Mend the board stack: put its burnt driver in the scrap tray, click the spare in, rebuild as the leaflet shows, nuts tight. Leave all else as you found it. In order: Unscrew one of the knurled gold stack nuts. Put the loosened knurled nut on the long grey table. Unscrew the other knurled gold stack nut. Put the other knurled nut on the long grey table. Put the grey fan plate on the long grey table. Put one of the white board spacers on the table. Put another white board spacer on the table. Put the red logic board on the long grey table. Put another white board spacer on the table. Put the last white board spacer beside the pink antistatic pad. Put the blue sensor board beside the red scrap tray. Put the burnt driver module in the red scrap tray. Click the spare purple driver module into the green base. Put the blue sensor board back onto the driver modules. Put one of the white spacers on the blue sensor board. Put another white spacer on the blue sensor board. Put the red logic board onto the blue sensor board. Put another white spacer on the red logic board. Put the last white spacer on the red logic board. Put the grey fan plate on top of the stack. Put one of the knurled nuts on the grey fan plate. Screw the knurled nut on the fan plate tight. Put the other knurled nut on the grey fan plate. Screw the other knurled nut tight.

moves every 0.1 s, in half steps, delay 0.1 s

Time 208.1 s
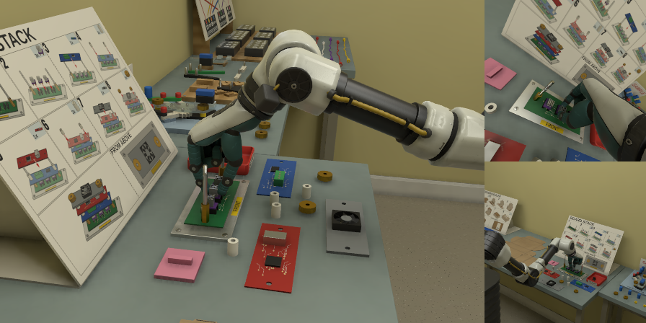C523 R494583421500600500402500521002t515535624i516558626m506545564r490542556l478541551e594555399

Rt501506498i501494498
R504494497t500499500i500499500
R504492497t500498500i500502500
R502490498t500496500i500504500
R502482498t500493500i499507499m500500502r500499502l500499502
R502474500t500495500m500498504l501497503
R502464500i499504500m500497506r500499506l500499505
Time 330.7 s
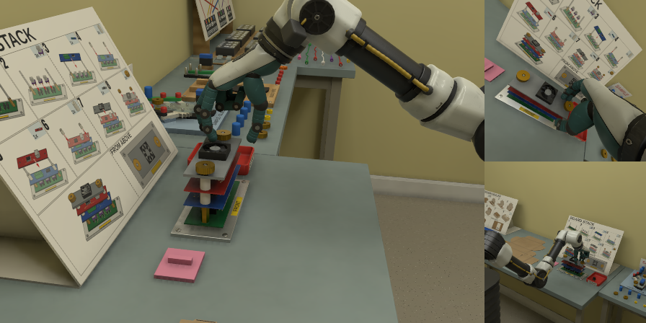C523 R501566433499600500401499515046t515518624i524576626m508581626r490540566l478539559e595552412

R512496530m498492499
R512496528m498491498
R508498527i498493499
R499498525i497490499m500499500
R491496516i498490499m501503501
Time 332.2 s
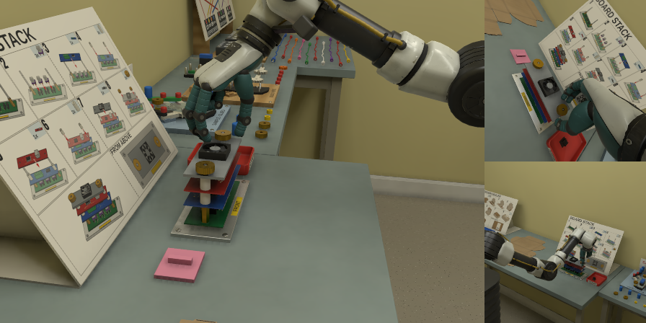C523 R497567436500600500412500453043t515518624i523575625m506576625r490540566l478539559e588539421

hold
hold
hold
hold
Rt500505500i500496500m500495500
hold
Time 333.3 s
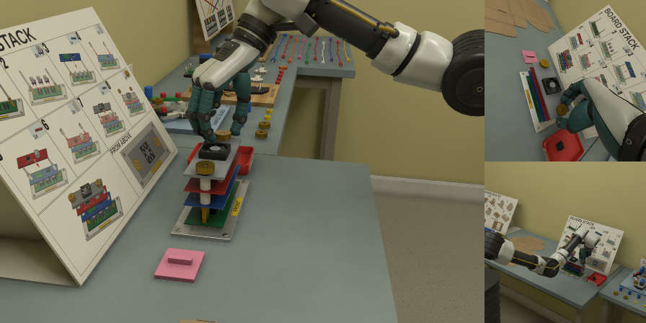C523 R497567436500600500416500446030t515524624i523569625m506568625r490540566l478539559e587537422

Rt500504500m500495500
Rt500499500i500496500m500495500
Rt500499500i500496501m500495500
Rm500499500
Ri500495500
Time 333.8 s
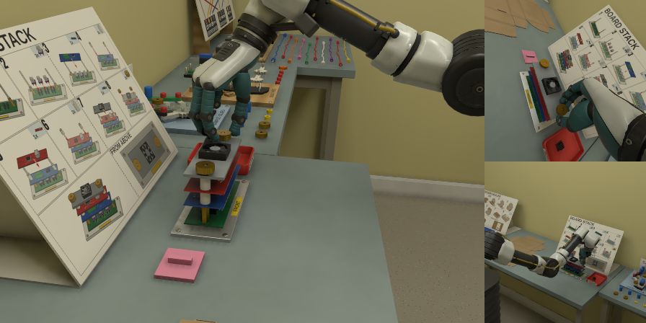C523 R497567436500600500416500446023t515525625i524564625m506562626r490540566l478539559e587537422

Ri500493500
Ri500495500
Rt501515496i499493497m500492497r500500499l500500499
Rt503529491i497487494m499486494r500500497l500500497
R504496499t505539484i496481491m499482491l501500497
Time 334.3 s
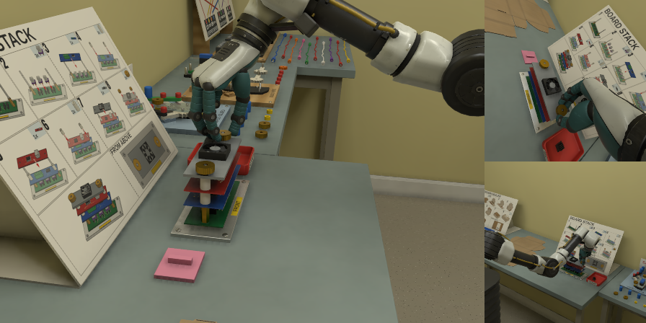C523 R497567436500600500416500446019t515526624i524560626m506560625r490540565l478540559e587537422

Rt504534486i497483492m499485492r500500497
R502494500500512500500t502526491i498485494m500488494r500500497l501501498
R502496498500534500500l501501498
R502496498500552502500r500500497l500500498
R504496497500558502500r500501497l500500498
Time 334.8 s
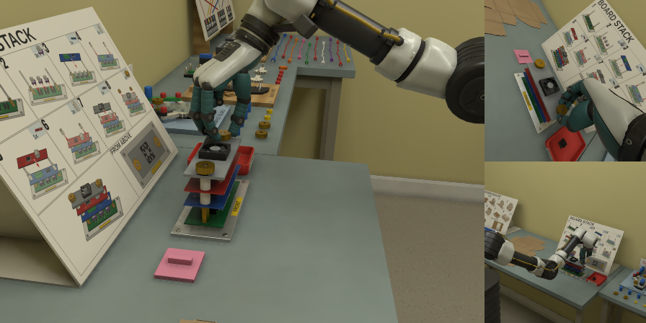C523 R497567436500600500409500460017t514528624i524560625m506560625r490540561l479540555e588540421

R502496498500560500500i497486495m499487494l500500498
R502496498500560500500t506525491m499486494r500501497l500501498
R502494498500560500500t507527490i497485494m499485493l500501498
R502496498500560500500t507526491i497486495m500486494r500501498
R502496498502560500500t507529489i496485494m500484493l500501499
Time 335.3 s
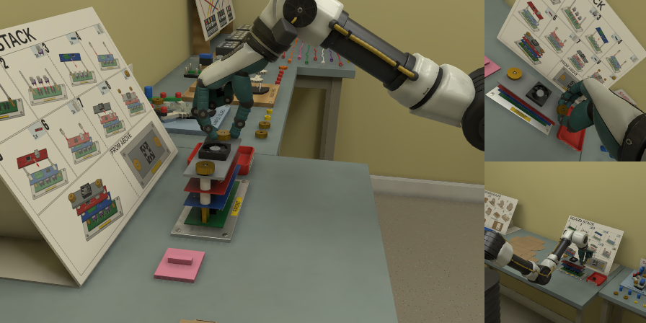C523 R497567436500600500401500512016t512529624i525559625m505560625r490541557l478541552e592548414

R502496498502558500500t508533487i495483493m500483492r500501499
R502496498500558500500t509536484i495481492m499481490r500501499
R502496498500560500500
R503496495500560498500t510536484
R503496495500560498500t512536484m495480490
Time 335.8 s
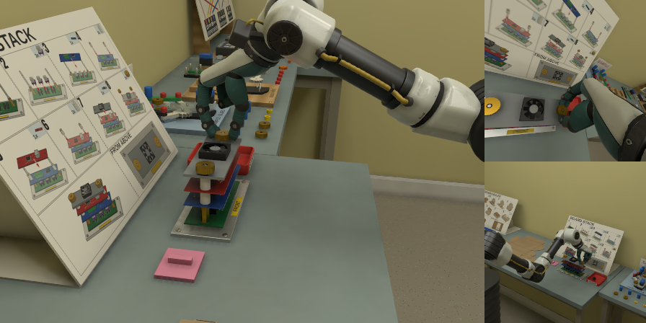C523 R497567437499600500421499561017t510528624i523559625m511561625r490543556l478542551e589549404

R503496495500560498500
R503496493500560500500t515536484m494479489
R503496493500550500500
R503496493500536498500t516536484
R498494492500524498500i497479491m500484492
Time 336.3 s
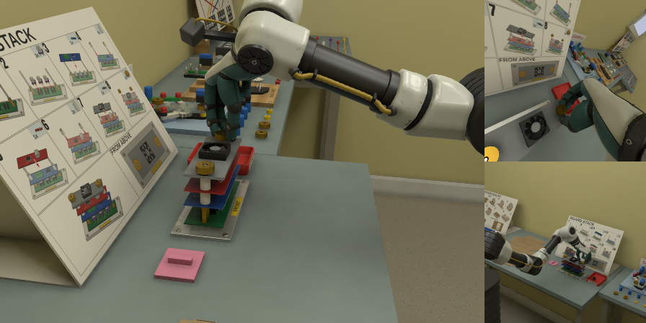C523 R497567437499600500458499591015t509529623i523560626m504557624r490543556l478542551e583544397

R498496492500520500500
R498494492500520500500
R498494492498520500500t516536483i499478490
R499496496500492500500
hold
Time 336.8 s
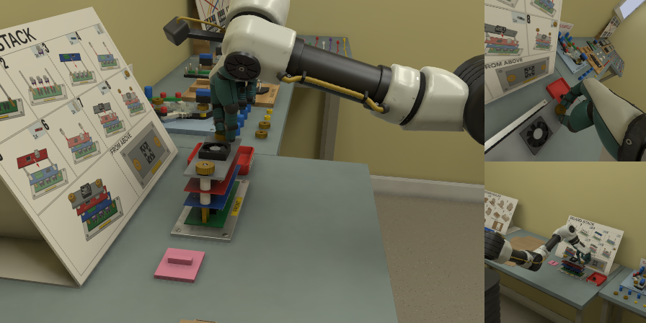C523 R498567437500600501475499597015t510530623i519561626m508558625r490543556l478542551e580539395

hold
hold
hold
R502496498500500500500
hold
hold
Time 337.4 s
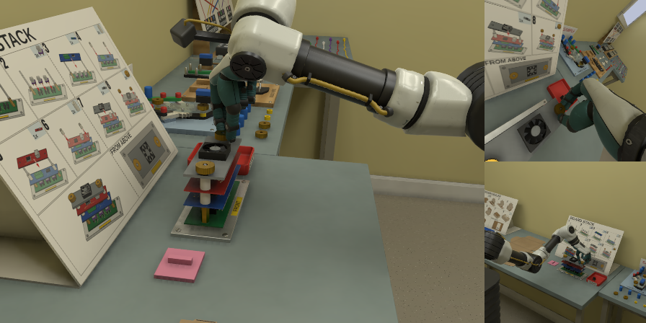C523 R499567438500600502468498595013t514530624i519561626m507554623r490543556l478542551e582542395

Ri501477490m498490495
hold
Rt508526490i500483493m499495497
R489496496498494502500t502507499i495493498m501505503
R489496494498490502500t500497500i493501500m502510504
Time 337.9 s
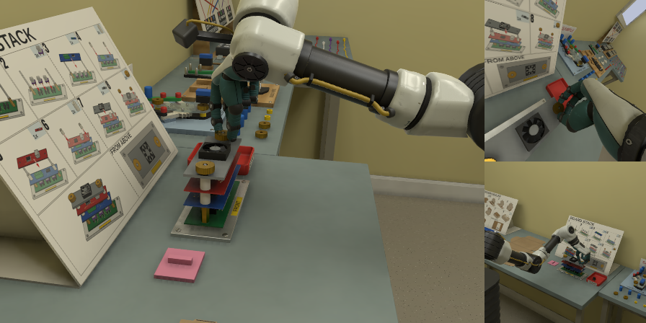C523 R499567438500600502468498595007t514531623i525561626m505545618r490543556l478542551e582542396

R491496494498488500500t501496500i496503500m501511504
R491498496498488500500t502495500i498505500m502515505r500500501
R491496496498488500500t502483500i499518499m502530506r500497503l500500503
R493496495498488502500t501473500i501529498m502552505r500498506l501498505
R493498495498488502500t500475501i503527499m501564502r500499504l501497504
